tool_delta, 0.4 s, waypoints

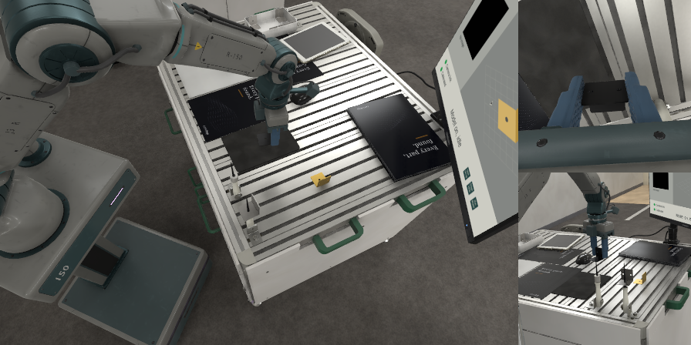R 22 581 476, 0 100 0, 16 0 -99, 39. Camera 723, -2 85 52, 100 2 0

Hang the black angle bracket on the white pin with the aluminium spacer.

R407586432500499500489
